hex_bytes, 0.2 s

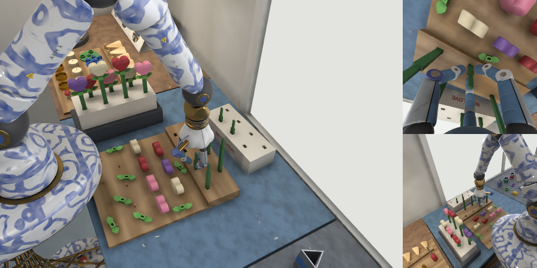R 10 720 607, 1 100 0, -44 1 90, 21, tips 0 -18 146, 16 9 146, -16 9 147. Base. Camera 792, 2 71 70, 100 -4 0

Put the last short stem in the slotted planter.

7FD801825800800800E2380080D8087FB7F68098057F6809800800800
